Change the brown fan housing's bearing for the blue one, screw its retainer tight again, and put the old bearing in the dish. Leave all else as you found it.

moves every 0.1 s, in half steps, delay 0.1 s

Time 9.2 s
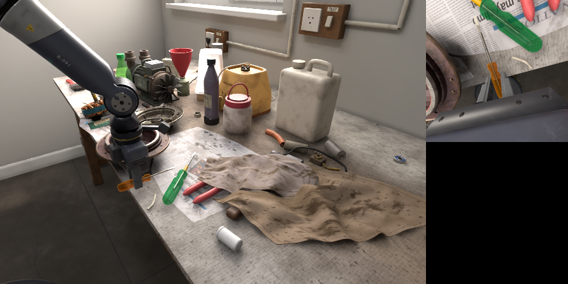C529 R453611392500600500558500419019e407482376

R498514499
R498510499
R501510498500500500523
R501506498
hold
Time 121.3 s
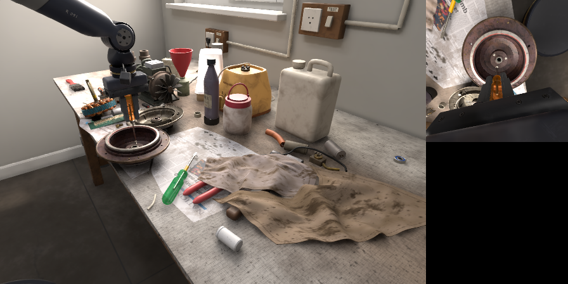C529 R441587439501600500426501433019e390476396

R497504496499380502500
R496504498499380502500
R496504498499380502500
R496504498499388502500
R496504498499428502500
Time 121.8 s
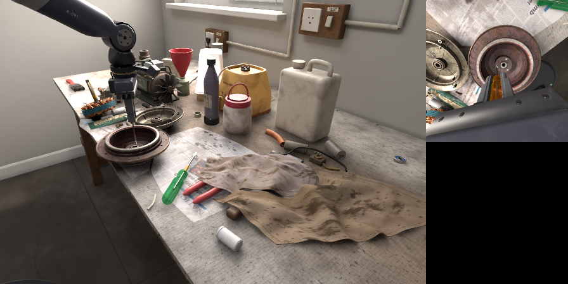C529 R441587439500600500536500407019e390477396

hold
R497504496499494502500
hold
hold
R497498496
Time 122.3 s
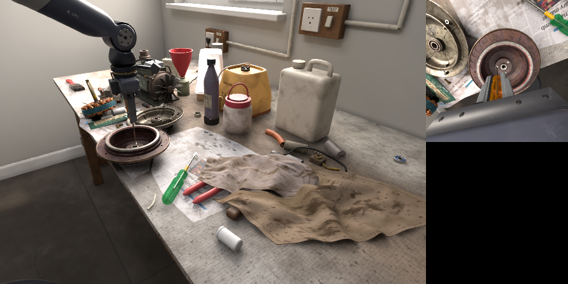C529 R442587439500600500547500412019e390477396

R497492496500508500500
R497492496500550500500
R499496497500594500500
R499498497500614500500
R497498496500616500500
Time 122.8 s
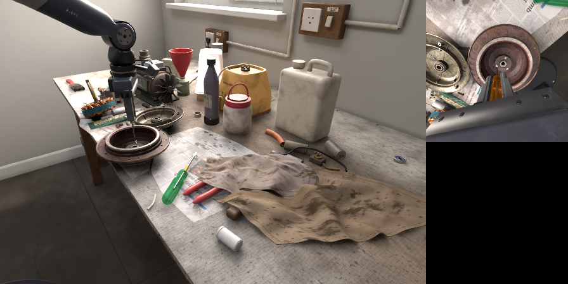C529 R441586439500600500490500401019e390476395

R496498498500618500500
R496498498499620502500
R496498498499618502500
R498498499500618500500
R498498499498618499500
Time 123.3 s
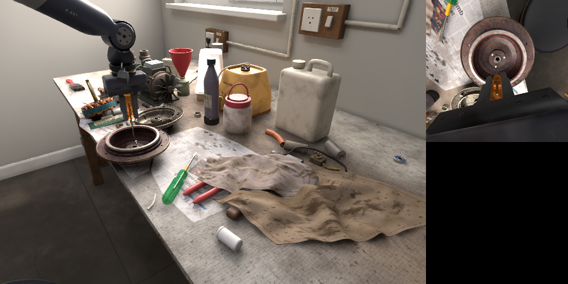C529 R441586439500600500406500466019e390476395

R498498499500618500500
R497500501500618500500
R498500499500618500500
R498498499500618500500
R498498499500618500500
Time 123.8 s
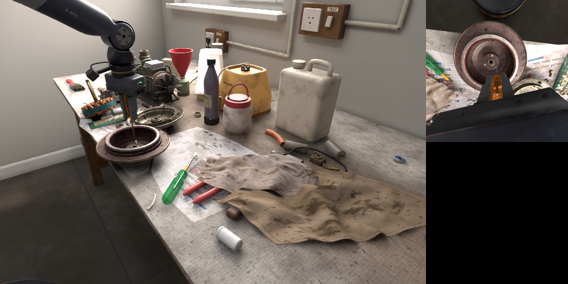C529 R440586440500600500428500570019e390476396

R500498500500618500500
R500498500500618500500
R500498500500620500500
R500498500500618500500
R501498498500618500500
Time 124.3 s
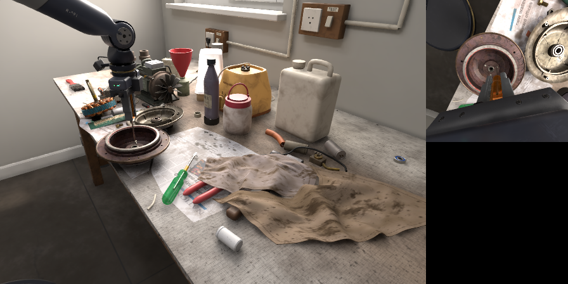C529 R441586440499600500532500595019e390476396

R502498496500618500500
R502498496500618500500
R501498498500618500500
R501498498500618500500
R501498498498618499500
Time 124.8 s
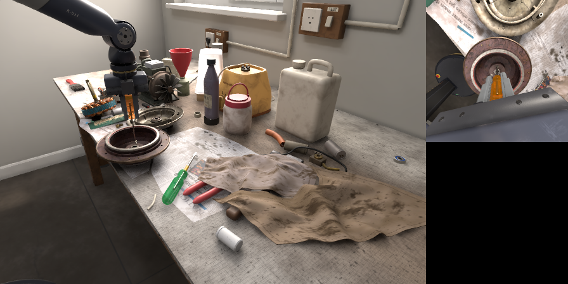C529 R441586440499600500599501513019e390477396

R502498496498620499500
R499498497500612500500
R499504497501568498500
R499508497501516498500
R499506497500454500500
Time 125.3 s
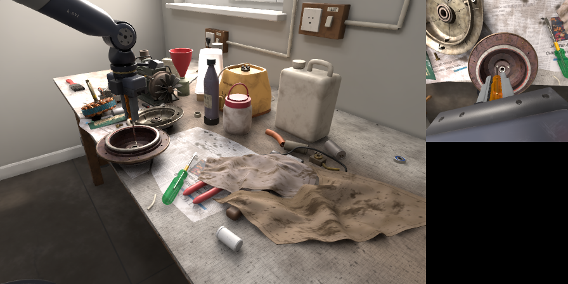C529 R441587440500600500582500442019e390477396

R498506499500406500500
R498506499500384500500
R497506501500380500500
R497506501500380500500
R497506501502378501500
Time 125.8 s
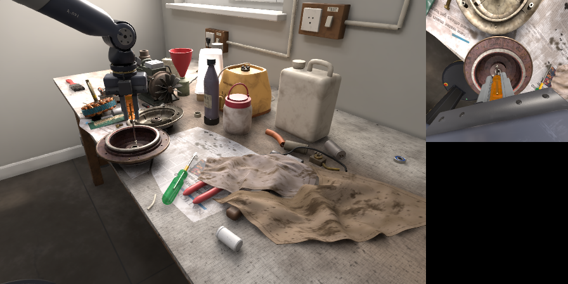C529 R441587440500600499596500528019e390477396

R496506500502378501500
R496506500502380501500
R496506500501378503500
R496506498501378503500
R496506498501378503500
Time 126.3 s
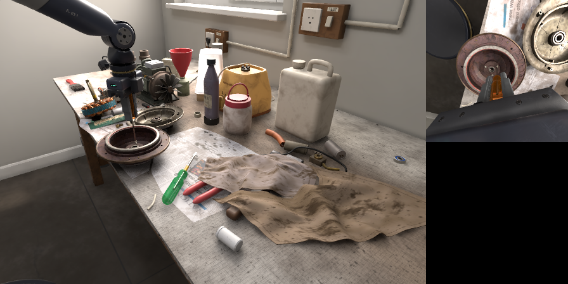C529 R441586440500600499516501599019e390477396

R496506498501380503500
R496506498501380503500
R495506496502378501500
R495506496501380503500
R497506496501380503500
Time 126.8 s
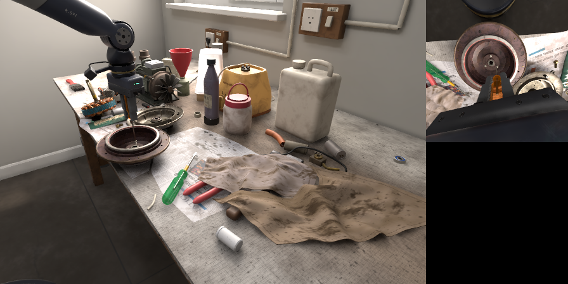C529 R441586439501600500412501548019e390476396

R497506496501380503500
R497506496501378503500
R497506496499378502500
R499506497499380502500
R498508499499380502500
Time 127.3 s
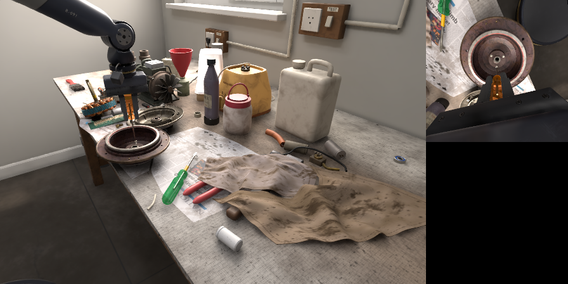C529 R441586439500600500419500442019e390476396

R498508499500378500500
R498508499502378501500
R498508499501378503500
R498508499501380503500
R496508498502386501500
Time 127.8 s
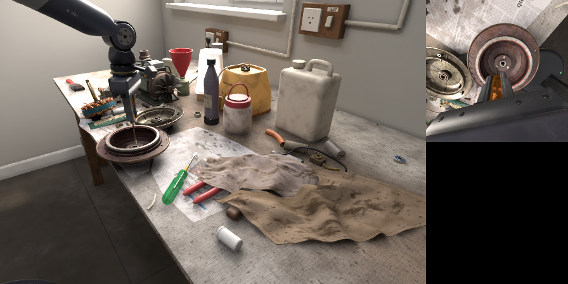C529 R442586439500600500506500400019e390477396

R496508498500428500500
R496508498499474502500
hold
hold
R496502498
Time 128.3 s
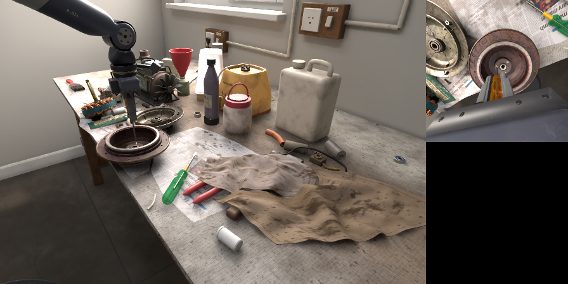C529 R442586439500600500546500411019e390477396

R496496498499506502500
R495496496500548500500
R497496496500594500500
R497496496500614500500
R499498497500616500500
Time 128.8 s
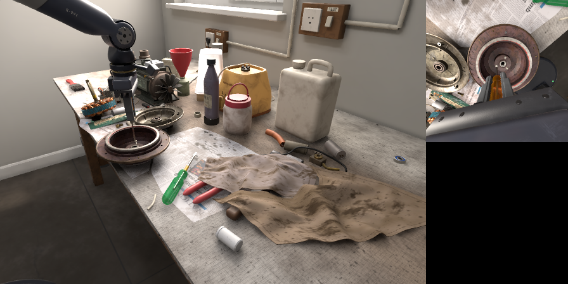C529 R441586439500600500501500400019e390476395

R498498499500618500500
R496500498500618500500
R496500498500620500500
R496498498500618500500
R498498499500616500500
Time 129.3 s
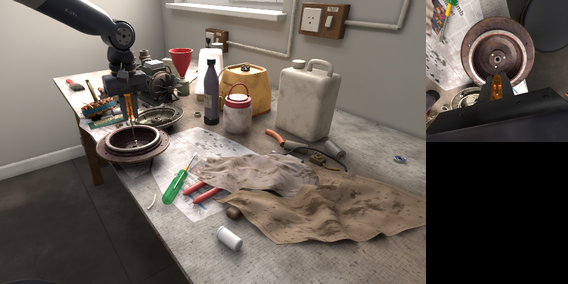C529 R441586439500600500410500456019e390476395

R498498499500618500500
R498498499500618500500
R497498501500620500500
R499498502499620502500
R500498500499618502500
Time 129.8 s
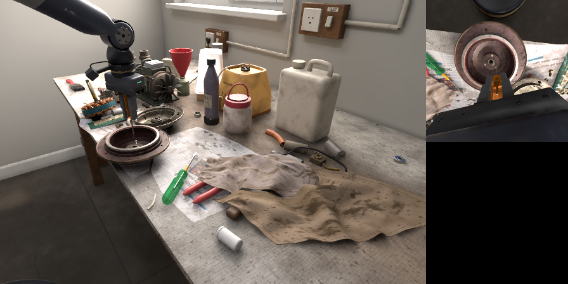C529 R440586440500600500421500562019e389476395

R500500500500618500500
R500498500500616500500
R500498500500618500500
R501498498500618500500
R501498498500618500500
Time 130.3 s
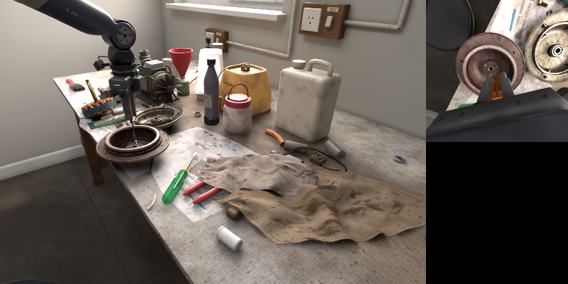C529 R441586440499600500531500595019e390476396

R501498498498618499500
R501498498498620499500
R501498498500618500500
R502498496501618498500
R500498496500618500500
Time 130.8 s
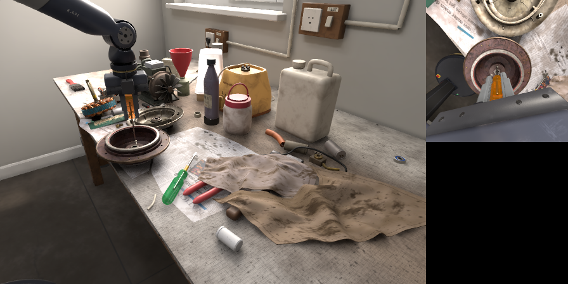C529 R441586440499600500597501524019e390477396

R499498497500618500500
R499500497500610500500
R499504497498570499500
R499508497500516500500
R500506500500454500500
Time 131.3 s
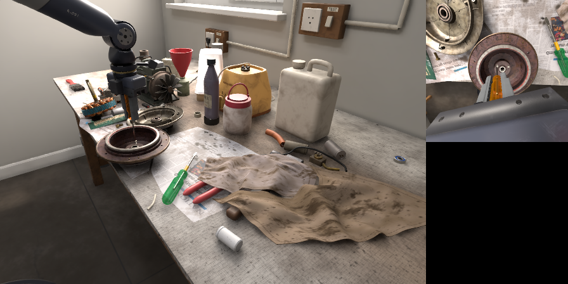C529 R441586440500600500581500442019e390477396

R500508500500406500500
R498508499500384500500
R497508501503380499500
R497508501503378499500
R497506501502380501500
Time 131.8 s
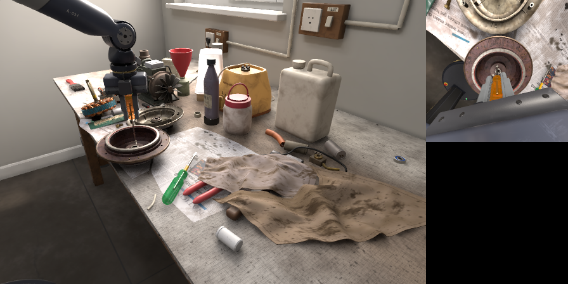C529 R441586440500600499596500529019e390477396

R497506501502380501500
R496506500502380501500
R496506500502380501500
R496506500501380503500
R496506498501378503500
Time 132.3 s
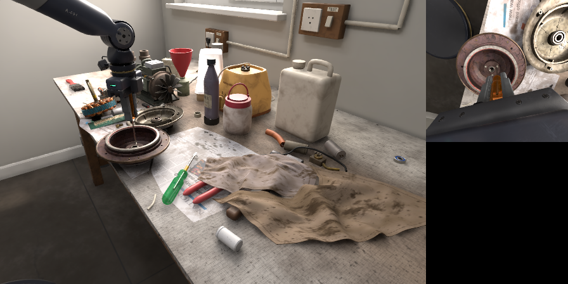C529 R441586440501600499505501600019e390476396

R496506498501378503500
R495508497501380503500
R495508496501380503500
R495506496501378503500
R497506496501378503500
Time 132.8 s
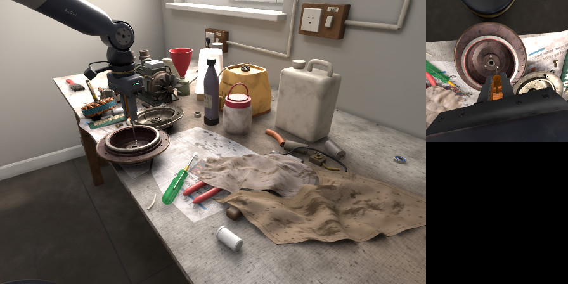C529 R441586439501600500418501557019e390476396

R497506496499380502500
R497506496499380502500
R497506496499380502500
R497506496501380503500
R499506497501378503500
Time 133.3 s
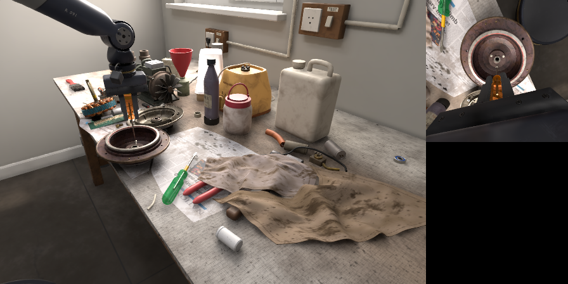C529 R441586439500600500419500442019e390476395

R498506499499380502500
R498506499499378502500
R496506498500378500500
R496506498502378501500
R498506499499388502500
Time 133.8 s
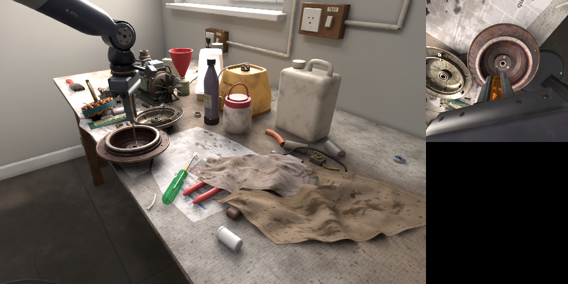C529 R441586439501600500506500400019e390476396

R498506499499430502500
R496506498
hold
hold
R496502498501498503500
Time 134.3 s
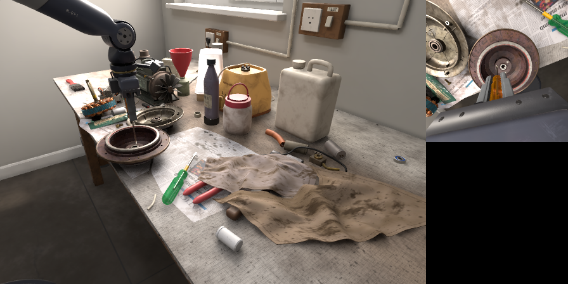C529 R442586439501600500546500411019e390476396

R496496498501506503500
R497496496499548502500
R497496496500592500500
R497498496500612500500
R497498496500618500500
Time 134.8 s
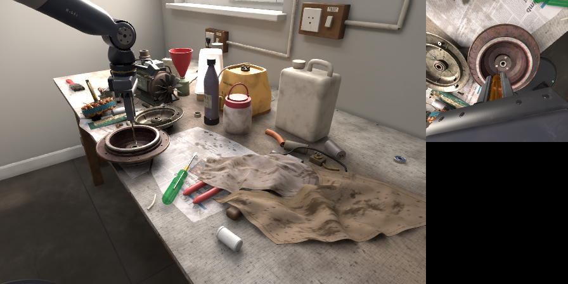C529 R441586439499600500501500400019e390476395

R499498497498618499500
R498498499498618499500
R496498498500618500500
R496500498500618500500
R498498499500618500500
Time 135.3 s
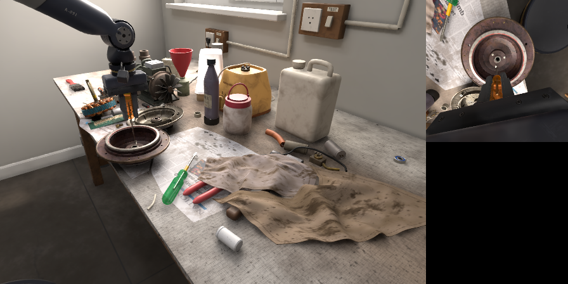C529 R441586439500600500406500465019e390476395

R497498501500620500500
R498498499500620500500
R498498499500618500500
R498498499500618500500
R500498500500616500500
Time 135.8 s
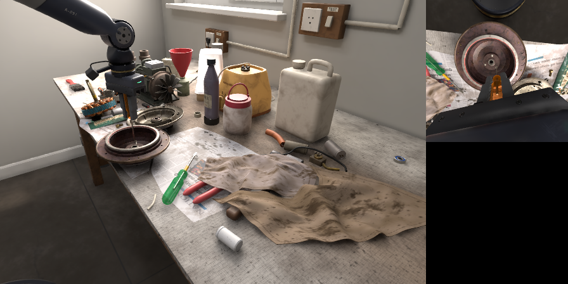C529 R440586440500600500428500570019e389476395

R500498500500618500500
R500498500500618500500
R500498500500618500500
R500500500500620500500
R501500498500618500500
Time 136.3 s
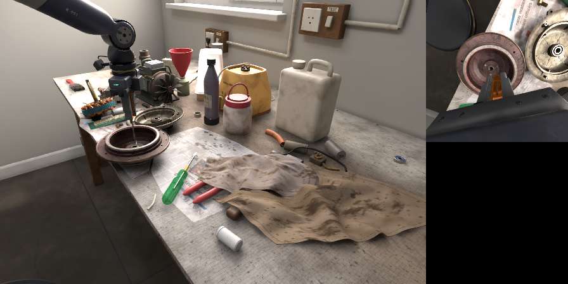C529 R441586440499600500532500595019e390476396

R501498498500618500500
R501496498500618500500
R501498498500618500500
R501498498498616499500
R502498496498618499500
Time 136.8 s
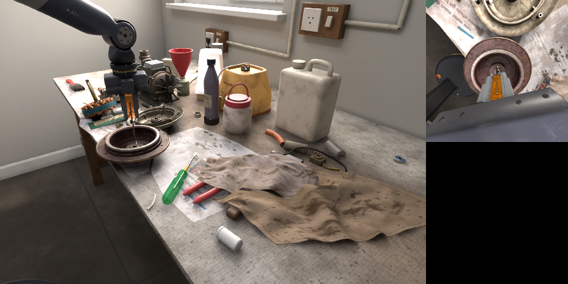C529 R441586440499600500599501513019e390477396

R500498496500618500500
R500498496500610500500
R499504497500568500500
R499510497501516498500
R498508499501454498500
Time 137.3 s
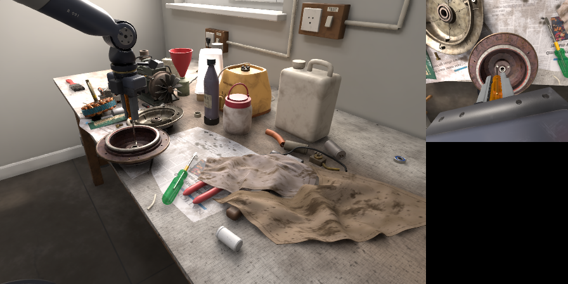C529 R441586439499600500581501442019e390477396

R500508500500404500500
R499508502500384500500
R497508501500380500500
R497508501503378499500
R497506501502380501500
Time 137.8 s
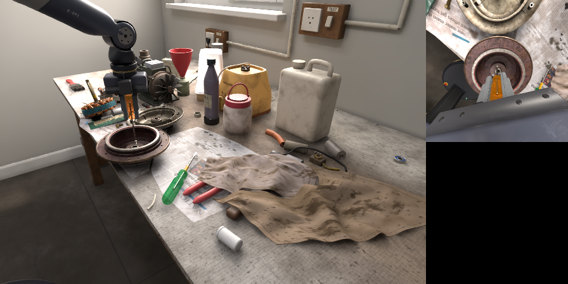C529 R441586440500600499596501528019e390477396

R497506501502380501500
R496506500502380501500
R496506500504380502500
R496506500501378503500
R497506496499380502500
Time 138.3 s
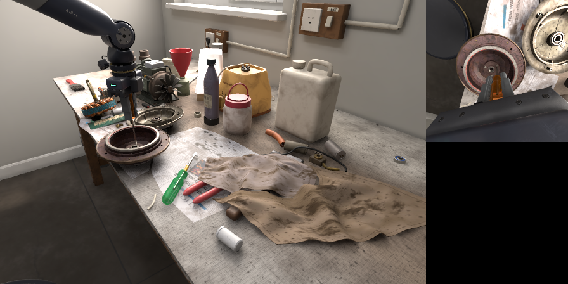C529 R441586440500600500516500599019e390476396

R495508496502380501500
R497506496502380501500
R497506496500380500500
R497506496499380502500
R499506497501378503500
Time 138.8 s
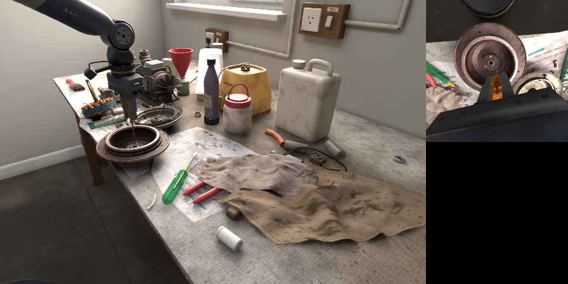C529 R441586439500600500412500548019e390476396

R499508497501378503500
R497508496502378501500
R496508498502380501500
R498508499500380500500
R498508499499380502500
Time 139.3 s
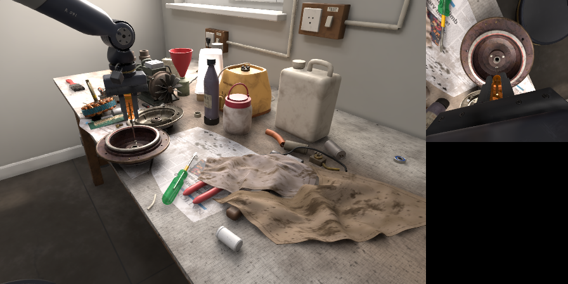C529 R441586439501600500419500442019e390476395

R498506499501380503500
R498508499501378503500
R498508499502378501500
R496508498502378501500
R498506499501388503500
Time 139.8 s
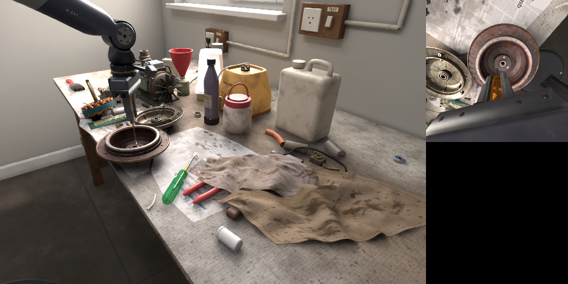C529 R442586439501600500517500402019e390476395

R496506498499430502500
R496506498499474502500
hold
hold
R496500498
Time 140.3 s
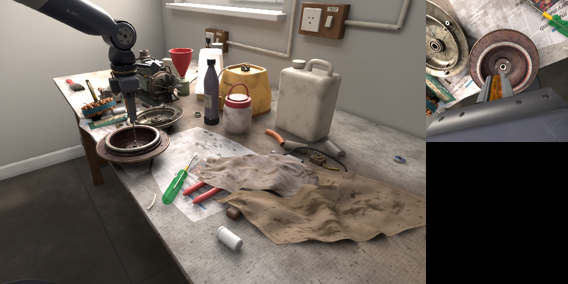C529 R442586439500600500546500411019e390477396

R495496497501506503500
R495494496500544500500
R497496496500588500500
R499498497500606500500
R499500497500608500500
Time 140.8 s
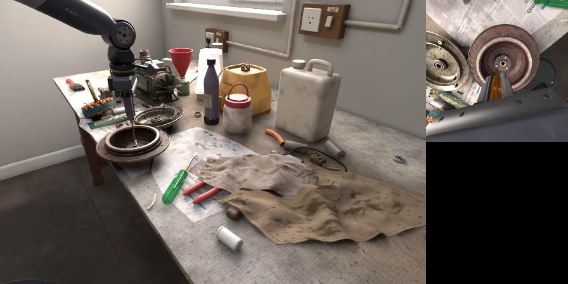C529 R441586439500600500494500400019e390476395

R498498499500610500500
R496498498500610500500
R496498498500612500500
R496498498500610500500
R498498499499610502500
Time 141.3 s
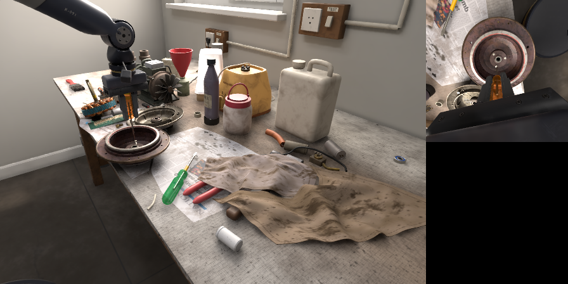C529 R441586439500600500410500456019e389476395

R498500499499602502500
R498506499500564500500
R499508497500516500500
R499508497500456500500
R500508496500410500500
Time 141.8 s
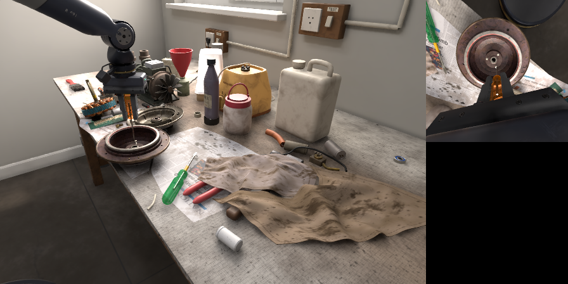C529 R441586439499600500401499489019e390476395

R500508496500392500500
R501508498500388500500
R501508498500388500500
R501508498502388501500
R500506500502388501500
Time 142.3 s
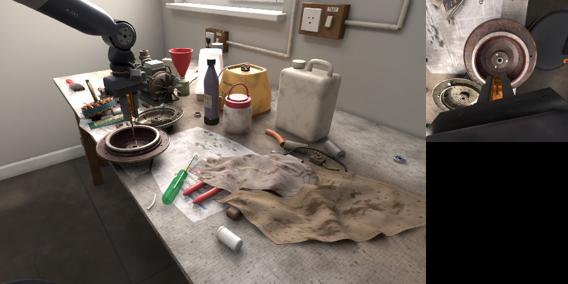C529 R441586439499600500458499409019e390477396

R498506499502386501500
R497506501502388501500
R497506501502396501500
R497508501502434501500
R498506499502474501500
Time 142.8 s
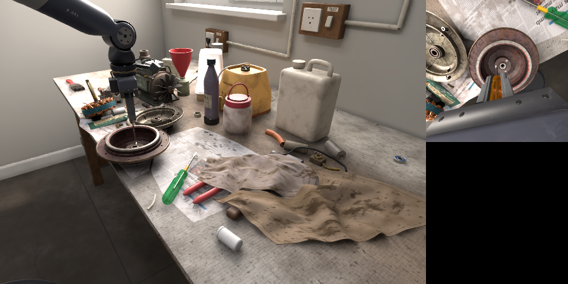C529 R442586439500600499542499409019e390477396

hold
hold
R496502500
R496498500501506503500
R496492498501542503500
R496488494500584500500
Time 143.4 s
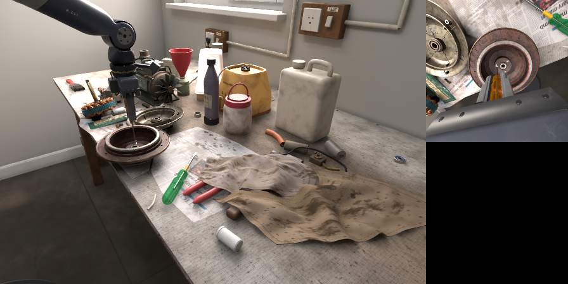C529 R441586439499600500541500409019e390476395

R489488482500602500500
R481492469500606500500
R477494465498608499500
R477500465498608499500
R486506478500606500500
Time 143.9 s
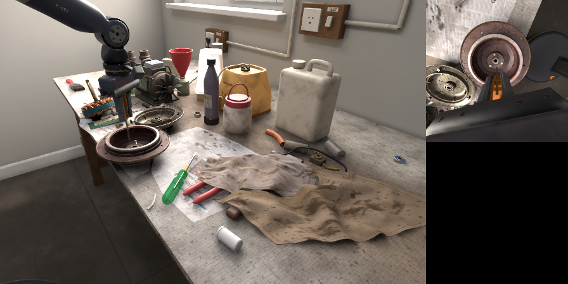C529 R438584434499600500456500410019e387472392

R493508490500598500500
R499506497500560500500
R498502499500520500500
hold
hold
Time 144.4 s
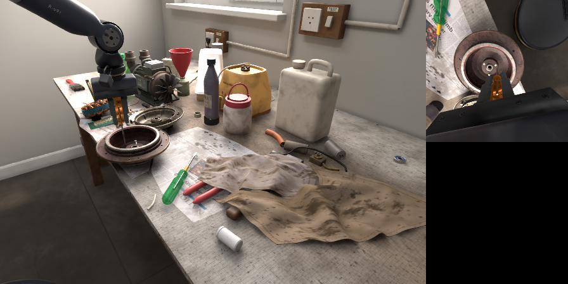C529 R436586431500600500409500458019e387471391

hold
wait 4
R504502502493502497500
R508506506486502493500
R505510509484500492500
R498510508484498492500
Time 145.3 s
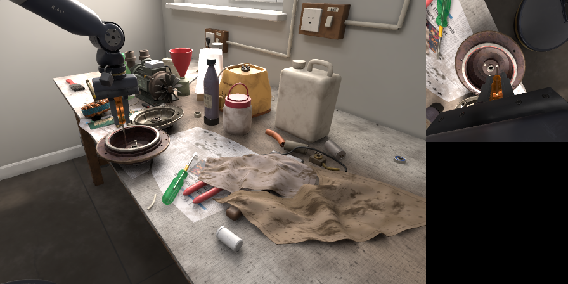C529 R437587432503600493409499458019e387474395

R497506505489500495500
R498506504495500497500
hold
R498502499
hold
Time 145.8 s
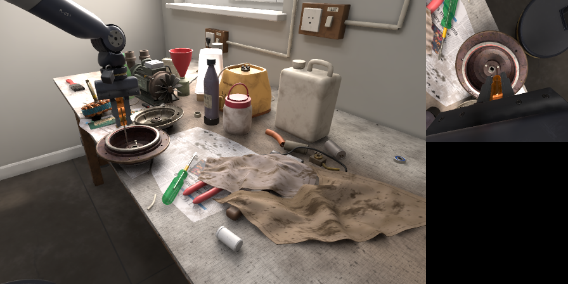C529 R437589434506599486409499458019e387476398

hold
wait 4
R497502496
R495502496500494500500
R495502496500488500500
R494502495500486500500
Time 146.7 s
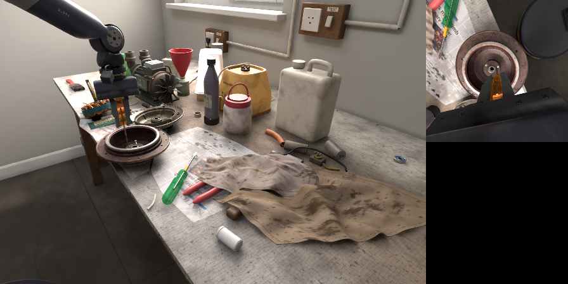C529 R436589434508599486411500454019e386475398

R494502495499486502500
R494502495499486502500
R495502496501486503500
R495502496501484503500
R497502496500484500500
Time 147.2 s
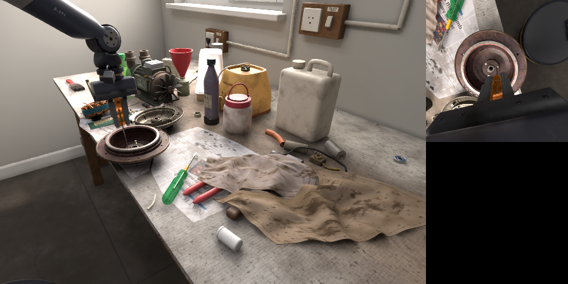C529 R436589433509599487417500444019e385474397

R497502496500482500500
R499502497499482502500
R498502499499482502500
R498502499500482500500
hold
